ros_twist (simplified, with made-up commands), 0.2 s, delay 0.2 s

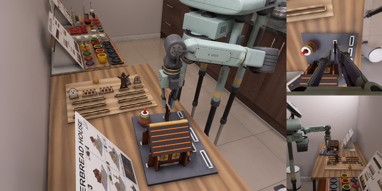R 573 157 111, 0 0 -100, -88 47 1, 18. Base. Camera 1081 579 618, -53 -61 -59, -77 64 3

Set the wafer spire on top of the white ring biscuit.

twist: {linear: {x: 0.035, y: -0.200, z: 0.064}, angular: {x: 0.00, y: -0.03, z: 0.32}}
gripper: {position: 0.018}
cmd_vel: {linear: {x: 0.000, y: 0.000}, angular: {z: 0.00}}
